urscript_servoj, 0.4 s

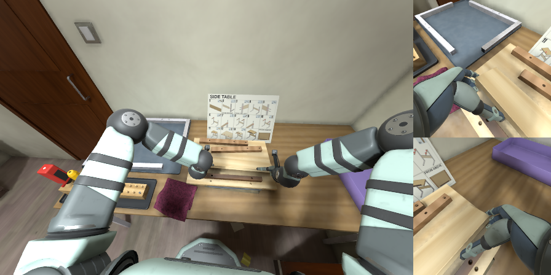R joints 126 23 13 123 26 31 81, 504 -261 111, 46 48 -74, 26 -88 -41, 64, tips 13 -10 103, 12 95 101, 5 37 62, -9 34 56. L joints 105 7 54 111 68 28 106, 505 44 112, 46 -49 -74, -25 -87 42, 63, tips 13 10 103, 12 -94 102, 5 -37 63, -8 -33 56. Torso joints 727. Base. Head 6 48. Camera 156 -15 718, 65 8 -75, 10 -100 -2
servoj([2.1969, 0.3929, 0.2274, 2.1506, 0.4601, 0.5483, 1.4081]) # right
rq_move(54) # right
set_thumb([0.013, -0.010, 0.103]) # right
set_index([0.012, 0.095, 0.101]) # right
set_middle([0.005, 0.037, 0.062]) # right
set_ring([-0.009, 0.034, 0.056]) # right
servoj([1.8373, 0.1249, 0.9497, 1.9433, 1.1819, 0.4838, 1.8534]) # left
rq_move(56) # left
set_thumb([0.013, 0.010, 0.103]) # left
set_index([0.012, -0.094, 0.102]) # left
set_middle([0.005, -0.037, 0.063]) # left
set_ring([-0.008, -0.033, 0.056]) # left
set_torso([0.727])
set_base([0.000, 0.000, 0.0000])
set_head([0.0968, 0.8346])

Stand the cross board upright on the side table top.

servoj([2.3214, 0.3877, 0.2430, 2.1519, 0.4884, 0.3503, 1.4044]) # right
rq_move(90) # right
set_thumb([0.013, -0.011, 0.103]) # right
set_index([0.014, 0.072, 0.108]) # right
servoj([1.9190, 0.1752, 1.0198, 1.9456, 1.1803, 0.3203, 1.7713]) # left
rq_move(103) # left
set_index([0.013, -0.075, 0.107]) # left
